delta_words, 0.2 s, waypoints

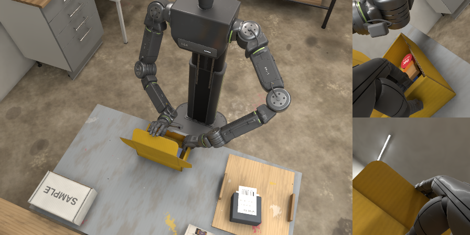R -94 1023 518, -31 8 -95, -2 -100 -8, 81, tips 13 -10 103, 18 98 100, 3 96 104, -10 97 100, -24 87 86. L 47 1192 568, -18 98 -8, 92 14 -37, 4, tips 13 -27 104, 18 -43 105, 4 -44 104, -10 -45 101, -23 -46 92. Base. Camera 2109, -1 85 53, 100 1 0

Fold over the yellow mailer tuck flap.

R right 10 down 50 away 30 tipaway 15 cw 3 tipright 4 close 1t500499500i500480507m501494502r500492502l500500500 L down 2 tipaway 0 close 4t503473487i498516492m500507496r500504498l501502499 B500500500
